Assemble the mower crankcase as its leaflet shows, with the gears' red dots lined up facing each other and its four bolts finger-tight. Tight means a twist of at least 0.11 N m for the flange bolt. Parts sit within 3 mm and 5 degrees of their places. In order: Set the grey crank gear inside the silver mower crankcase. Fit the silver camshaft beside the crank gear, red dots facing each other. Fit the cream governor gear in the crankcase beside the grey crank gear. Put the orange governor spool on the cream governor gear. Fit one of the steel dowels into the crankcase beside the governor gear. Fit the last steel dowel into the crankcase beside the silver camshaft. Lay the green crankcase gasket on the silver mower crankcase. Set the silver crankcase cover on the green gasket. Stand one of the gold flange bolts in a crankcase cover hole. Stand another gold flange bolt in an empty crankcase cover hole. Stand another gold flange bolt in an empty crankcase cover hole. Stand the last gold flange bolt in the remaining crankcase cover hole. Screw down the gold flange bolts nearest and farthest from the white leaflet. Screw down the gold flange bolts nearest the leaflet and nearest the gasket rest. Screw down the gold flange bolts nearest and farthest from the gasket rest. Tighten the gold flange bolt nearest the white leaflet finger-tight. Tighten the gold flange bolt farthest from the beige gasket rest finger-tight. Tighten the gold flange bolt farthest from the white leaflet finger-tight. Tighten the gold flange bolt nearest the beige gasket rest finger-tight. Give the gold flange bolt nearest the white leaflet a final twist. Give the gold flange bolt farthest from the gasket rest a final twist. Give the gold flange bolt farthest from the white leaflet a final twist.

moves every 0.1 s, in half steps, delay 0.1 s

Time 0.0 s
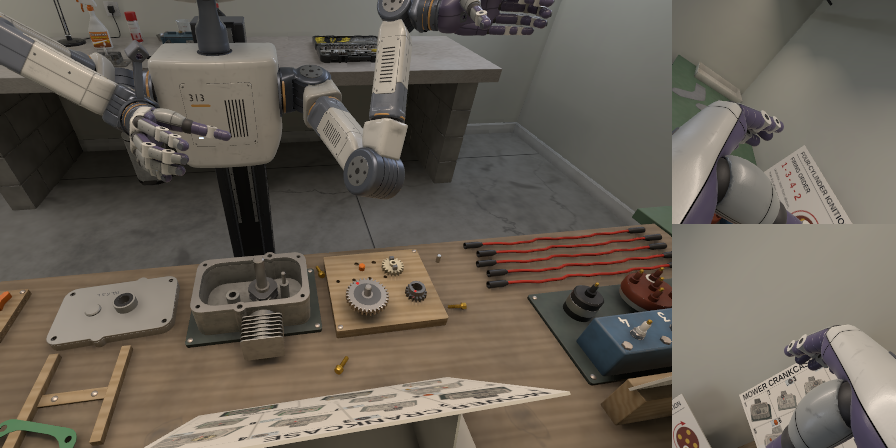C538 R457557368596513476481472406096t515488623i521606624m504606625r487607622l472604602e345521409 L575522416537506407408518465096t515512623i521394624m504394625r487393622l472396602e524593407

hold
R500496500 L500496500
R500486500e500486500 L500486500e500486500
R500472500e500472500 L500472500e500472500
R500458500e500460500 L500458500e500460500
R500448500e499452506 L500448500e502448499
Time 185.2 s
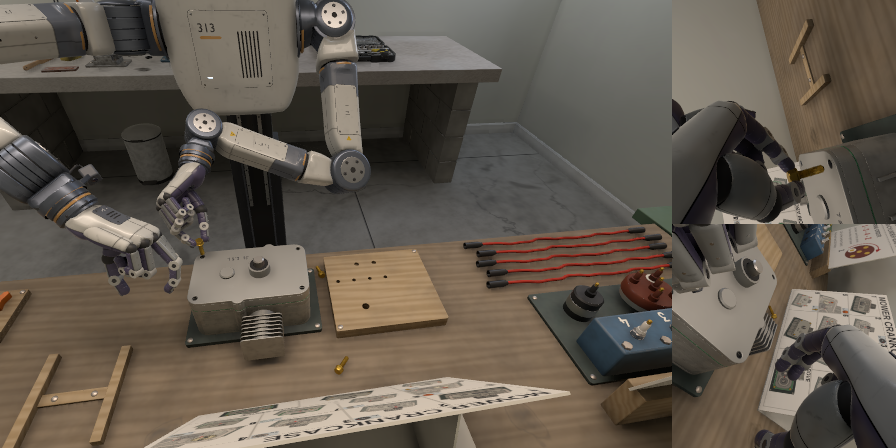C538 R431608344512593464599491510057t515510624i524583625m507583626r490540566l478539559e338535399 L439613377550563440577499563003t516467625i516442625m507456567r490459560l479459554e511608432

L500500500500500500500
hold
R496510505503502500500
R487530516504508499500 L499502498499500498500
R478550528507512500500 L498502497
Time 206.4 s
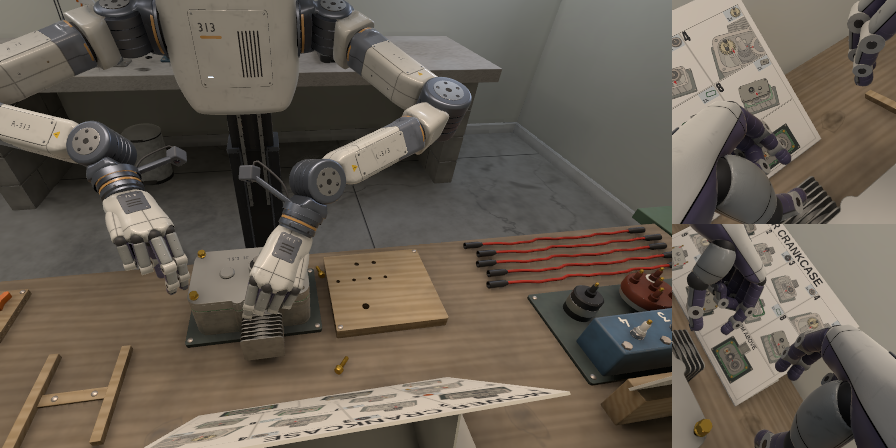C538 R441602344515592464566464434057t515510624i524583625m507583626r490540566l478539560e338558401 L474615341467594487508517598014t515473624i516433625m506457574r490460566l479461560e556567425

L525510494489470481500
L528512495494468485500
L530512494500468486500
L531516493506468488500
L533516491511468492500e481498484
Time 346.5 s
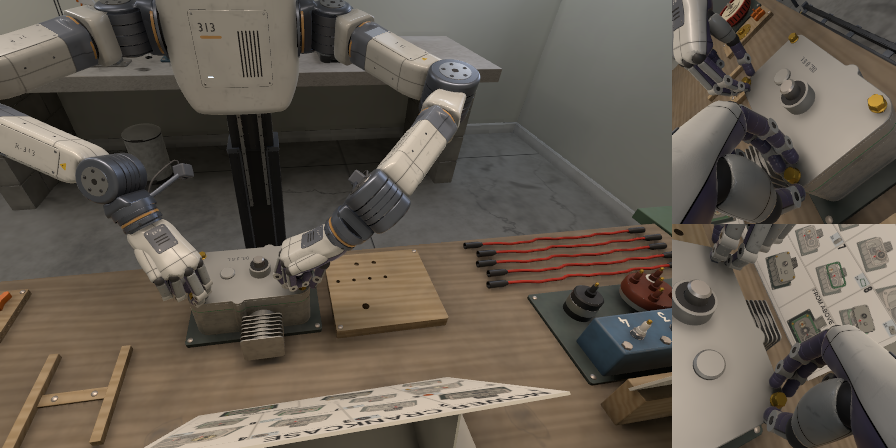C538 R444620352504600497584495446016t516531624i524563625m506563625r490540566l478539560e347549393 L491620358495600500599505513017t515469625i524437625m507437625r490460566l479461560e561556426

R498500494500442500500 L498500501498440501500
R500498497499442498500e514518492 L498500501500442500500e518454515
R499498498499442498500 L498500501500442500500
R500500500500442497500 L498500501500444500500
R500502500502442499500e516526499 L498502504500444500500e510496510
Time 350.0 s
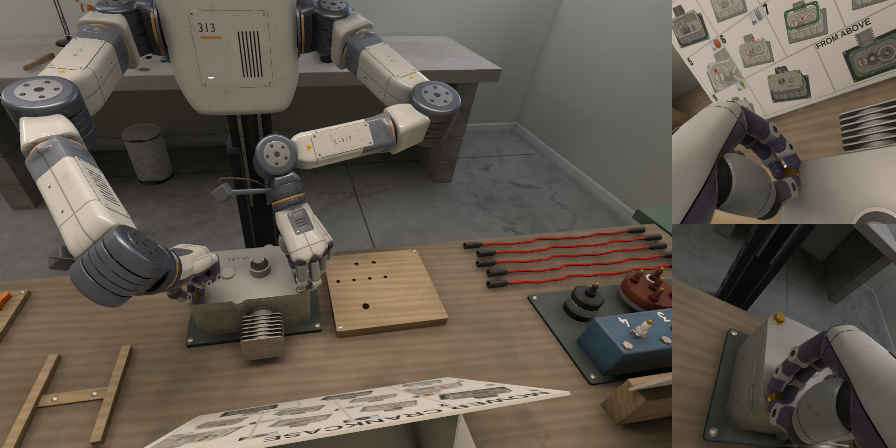C538 R444620350501600505517495598002t516539623i523556624m506555624r490540562l479539557e394557383 L490621359502600495450505586000t516460623i524443624m506445624r490460563l479461557e551566421

R500510500500556500500r500500497l501500498 L504508495500556500500i499502500r500500497l501499498
R498510501502582499500r500500497l500500498e394508509 L504510495500582500500r500500497l500500498e561470545
R498510504502598499500l500500498e377506516 L505508497500598500500t499496499l500500498e562462550
R500510503502600499500r499501498l500501498e378502525 L503510498502600499500i500503499r500499498l500499498e551460542
R500510503500592497500l500501498e393500529 L502510496500592500500r500499498l500499498e537464528
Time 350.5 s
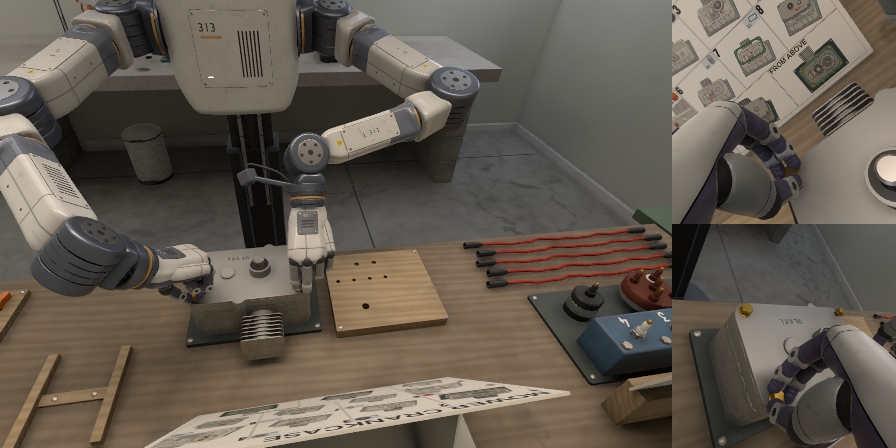C538 R444620350503600503570496571001t516539622i523556624m506555624r491540558l478539554e370558385 L491621359500600495508505600000t517459623i523443625m506447624r490460559l478460554e564559430

R501508502500584497500 L500510497500584500500m500501500l500499498e521454512
R502508503502574499500r500501499l500501498 L500510497501576502500r500499499e510450500
R504508502502568499500 L501510494501568502500t499496499
R503508500502564499500r500501499 L498510494500564503500r499499499l501499499
R503508500500560500500r500501499l501501500e470460509 L498510494498562501500r499499499
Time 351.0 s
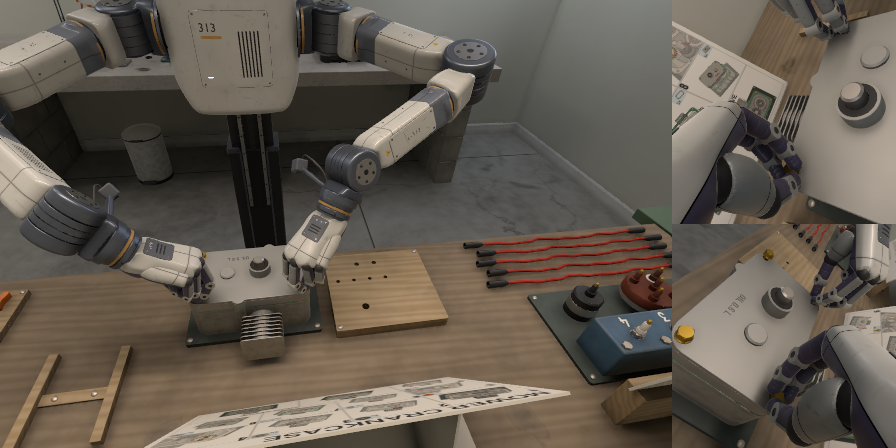C538 R444620351505600500599495511001t516539622i523556624m506555624r490542557l477541551e352554391 L491621359497600497568504573000t516459623i524445624m505450623r491459557l478459551e566549431

R503508500500558500500e481450504 L497508495500558500500m501497501r499498499e488538494
R503508500500554500500r500501499e489448498 L495508496500556500500t500498500m500498501r500499500l500500501e483558493
R503508500502554499500t499497502i500502501m500501501r500498510l501497509e497456500 L496510498501554502500t500499500i499502500r500500501l501501501e488540496
R503508500502552499500t499501500i500499500m500499500r500498508l501497507e496480501 L496510498503556500500r500501502l501501502e472534478
R503510500500554500500t500504499m500498499r499500503l501499502e490520507 L498510497503558500500t499499500i499501500m501498500e466530473
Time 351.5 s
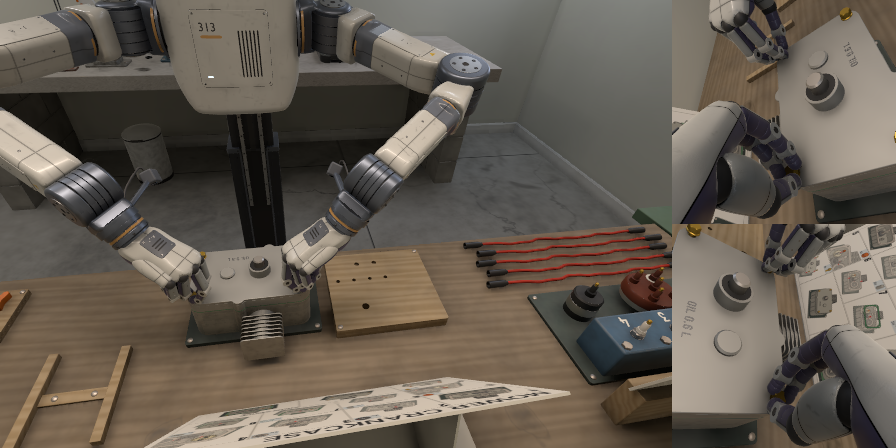C538 R444620351504600498593495463003t516538623i523557625m506555625r491541561l478540555e349543391 L492620359495600497594505532000t516460623i525443625m505447624r490458557l478459552e563557428

R503510500500556500500i499497499r500500497e486556512 L496510498503560500500t499499500r500500502l501501502e460524467
R503510500500562500500r500500497e492574513 L496510498500562500500t499499500i499501500m501497501r500500503l501501502e455514461
R504508499500576500500r500500497l501501498e511572505 L496510498502574499500t499499500r500501503l501501503e438512450
R505508497500590500500l501501498e533560494 L499510498502588499500r500501503e420506439
R507508495498598501500r500501497l500501498e555550484 L499510496503598500500t499499500e401500432
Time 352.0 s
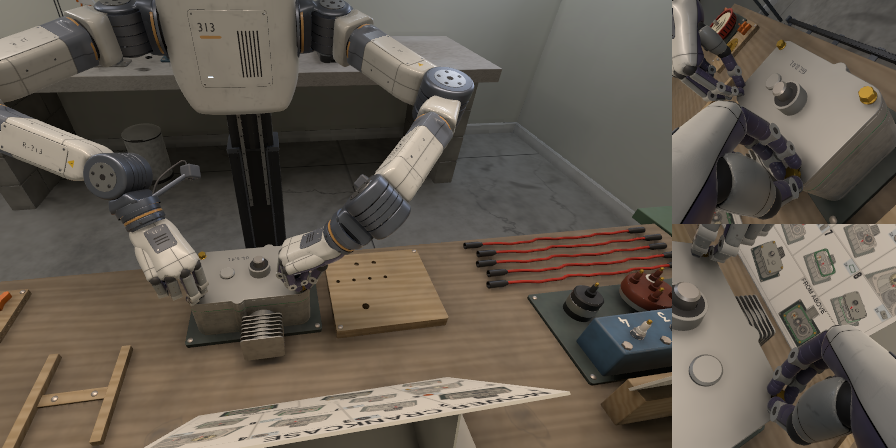C538 R444621352503600496559495419000t516541622i523555624m506554624r490541559l478540554e350557393 L491620358495600500597505476003t516462624i524443626m506445624r490459561l478460555e549560418

R504506495498600501500l500501498e572542477 L499512496502602499500l501500501e392488434
R504506495498602501500m500499500r500501498l500501498 L499512498502602499500r500500501e387488440
R503506493498598501500 L500510497502596499500t500498499i500501499r500500501l501500501e393486453
R500506493500566503500r499501499 L499508498502566499500r500500501
Rm501500500r499501499 Lt500499500r500500501l500500501
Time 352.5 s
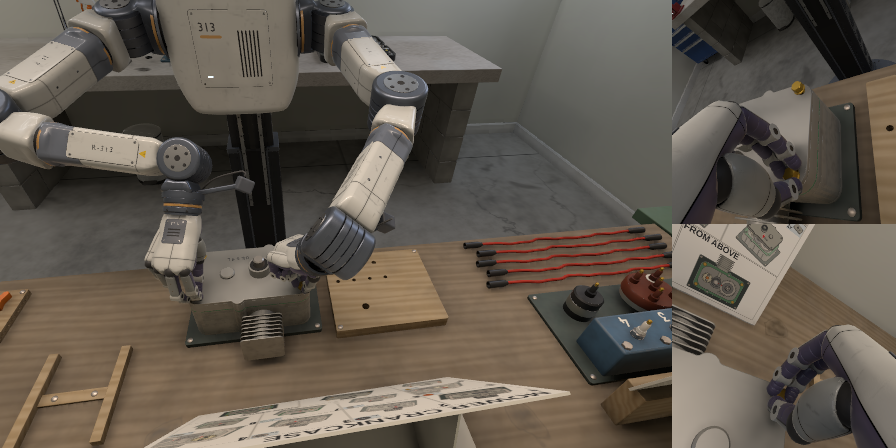C538 R445621352500600495486495401000t517542622i523554624m505553624r491542557l478542551e365565388 L491621358496600504553505415004t515463624i524444625m506444625r490459563l479460557e529558406

Lt500495499i499502500m500502499
R498506494500502503500 Lt500492498i499504500m500503499r499499498l500500498
L502508499t501491497i499504499r500500497
Lt500494498i499502499m500503499
R498504494t499501500m500501500 L500508500t500496499m500501499r500500499
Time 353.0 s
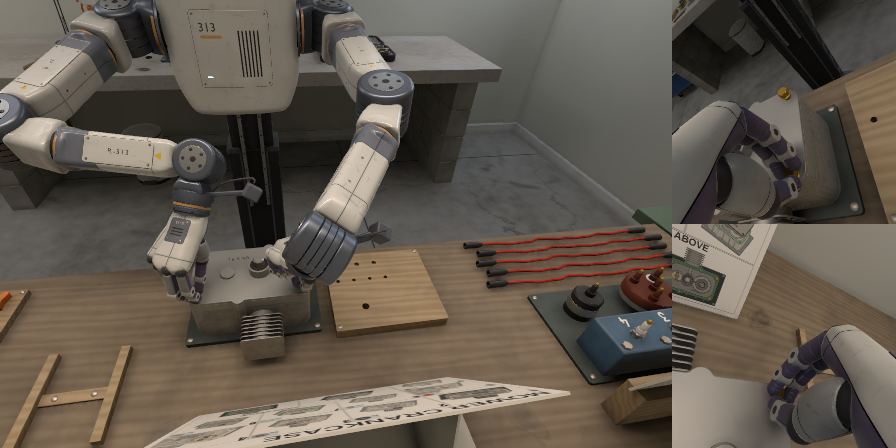C538 R445621352499600495473495404000t516541622i523555624m506552624r490543556l477542551e369566387 L491620358498600504542505409000t515460623i524446625m506446625r490459562l478460556e525557404

R500502493t499497501i500503501m500504501r500499504l501499503 L500506500t500501500i500497500m500497500r500500501l501500501
R499498491t499492502i501506501m500509501r500497507l501497506 L500502500t500506501i500494501m501493501r500500504l501501503
R498496494t499490502i501507501m501510501r500499506l501499505 L500500500t499508501i500493501m501492501r500500505l501501504
R499496496500498503500m501508501r500499506l501499505 L500496500500498500500m501493501
R500498497500492500500r500500504 L502496499500492500500m500497500
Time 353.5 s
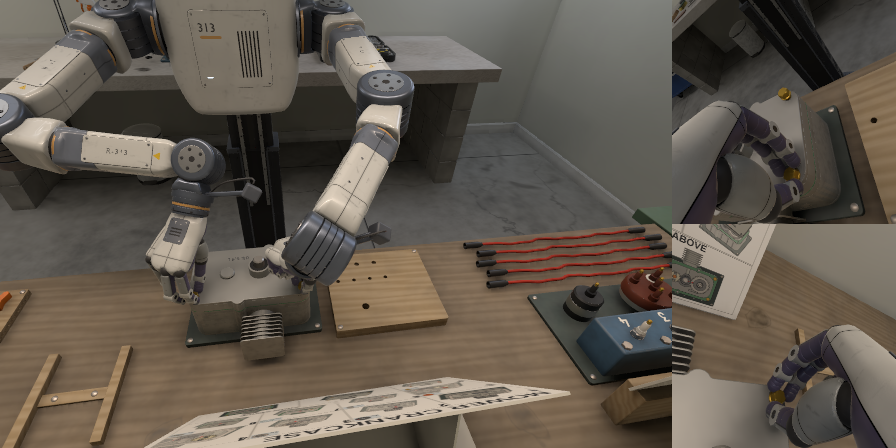C538 R444620351499600495473495404012t515534624i524561625m506561625r490541562l478540557e369566387 L491620358498600505542505409013t515467624i524439625m506439625r491460565l479461559e525557405

R500498500500470500500l501499503 L502496499500472500500t500501500m500499500
R498500501500436500500 L501500502500438500500
R496500501500410500500e419468520 L501500502500410500500e597510544
R496500501500398500500 L502500503500398500500
R497500500500396500500 L501498502498396501500e609502565
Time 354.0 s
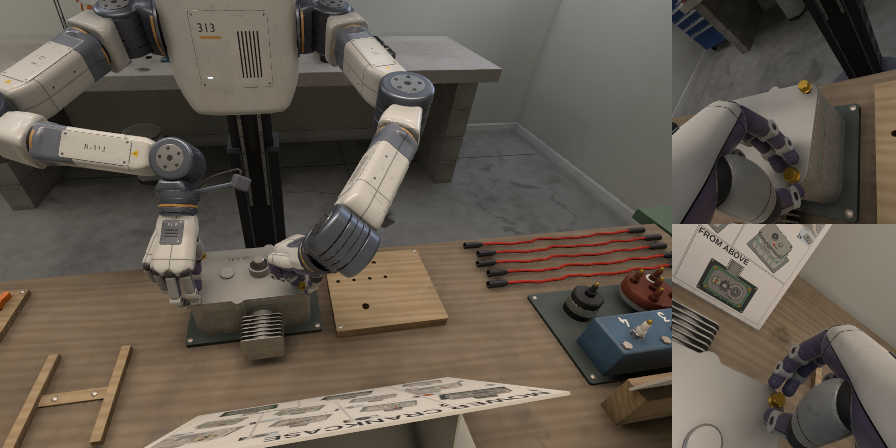C538 R444620351500600495520495402017t515531624i524562625m506563625r490540566l479539560e355560391 L491620358497600503578504438016t515469624i524438626m506437625r490459566l479461560e542558412

R497500500502398499500 L501500502500398503500
R496500498500406497500e464438508 L501498502500404503500
R496500498500420497500 L500498503500420503500
R497500495499434498500 L498498501498432501500e549478542
R499500496500440497500 L500500500498440501500
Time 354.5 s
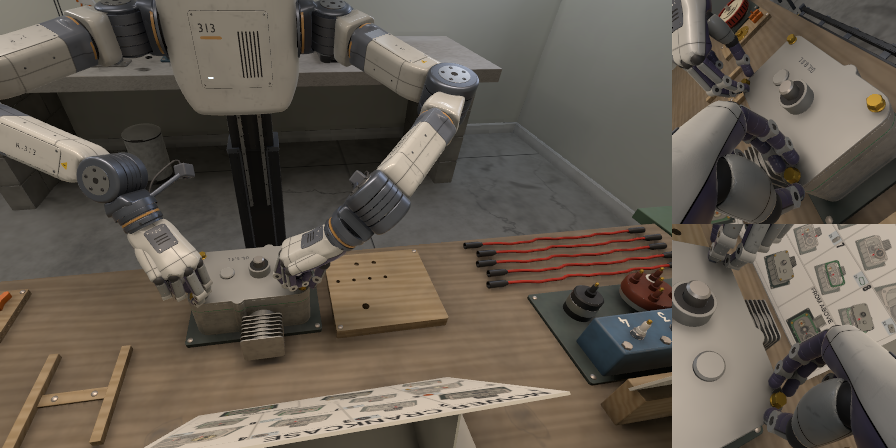C538 R444620352503600497584496446017t515531624i524562625m506563625r490540566l479539560e347548393 L491620359495600500599505513016t515469624i524438626m506437625r490459566l479461560e561557426

R499500496502442499500 L499500498498442501500e529462524
R499500496500442500500 L498502501500442500500
R500500497499440498500 L498500501500440500500
R500500500500440497500 L500500503500440500500
R500498500502440499500e532528487 L497498502498442501500e507496510
